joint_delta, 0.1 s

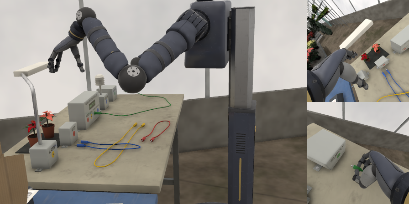R joints 60 54 -89 82 38 -65 133, 591 -417 47, 29 19 -94, 19 -97 -14, 2, tips 19 34 106, 19 57 108, 6 45 62, -10 43 55, -22 42 51. L joints 40 52 -11 113 52 -99 25, 528 352 337, 0 0 -100, -100 0 0, 96, tips 15 12 123, 21 -106 124, 4 -106 125, -13 -107 122, -28 -104 102. Torso joints 777. Base. Camera -195 1575 571, 29 -92 -27, -96 -29 -4

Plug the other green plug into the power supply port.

R494466508422511520487499t500507497i501494497m500499501r500500500l501499500 L499500501500501500500500 B500500500
